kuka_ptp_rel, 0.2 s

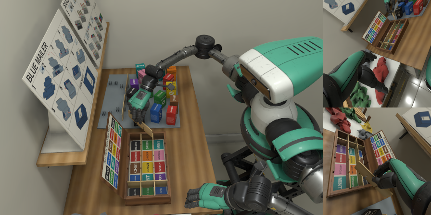R joints 110 69 -95 109 101 -46 -14, 548 -191 155, 14 9 -99, 64 75 16, 0, tips 20 42 123, 24 55 126, 6 50 125, -10 43 56, -22 42 51. L joints 97 102 -59 130 115 -73 -9, 375 300 247, 0 -1 -100, -77 64 0, 96, tips 15 12 123, 21 -106 124, 4 -106 125, -13 -107 122, -28 -104 102. Torso joints 191. Base. Camera 571 683 1026, -10 -73 -68, -99 14 -1

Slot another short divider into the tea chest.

R: PTP_REL {A1 -0.60, A2 -5.85, A3 -0.22, A4 -1.29, A5 5.93, A6 0.43, A7 -9.17}
R: SET_thumb({thumb_x -1.3, thumb_y 0.0, thumb_z 1.0})
L: PTP_REL {A1 -0.13, A2 0.10, A3 -0.19, A4 0.04, A5 -0.07, A6 0.20, A7 -0.13}
SET_torso({t1 1.0})
